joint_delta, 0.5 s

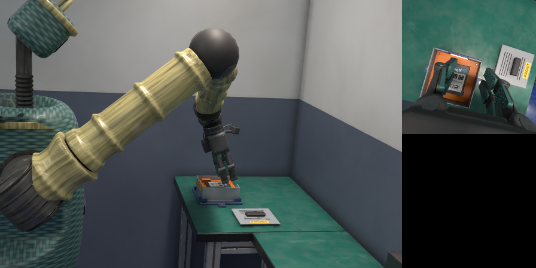R joints 131 3 62 103 107 61 94, 659 204 895, 34 -1 -94, -6 -100 -1, 60. Torso joints 443. Base. Camera 147 -1425 1430, 24 94 -23, 97 -23 6

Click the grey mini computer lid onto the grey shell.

R498603456550459468452500 B500500500
